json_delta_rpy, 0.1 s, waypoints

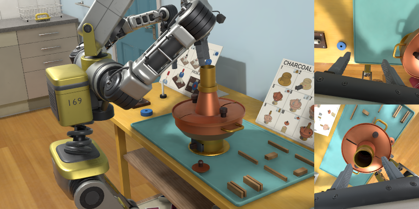R 391 -115 350, 12 -10 -99, -67 -74 -1, 73. L 401 177 269, 0 0 -100, -10 -100 0, 79. Base. Camera -314 -1312 712, 37 86 -35, 91 -42 -6

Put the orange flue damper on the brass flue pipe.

{"right": {"position": {"x": -45.9, "y": -45.0, "z": -5.6}, "rotation": {"roll": 4.0, "pitch": 4.5, "yaw": -7.9}}, "left": {"position": {"x": -0.1, "y": -0.5, "z": 0.2}}, "base": {"forward": -0.2, "left": -0.4, "turn_left": 0.0}}
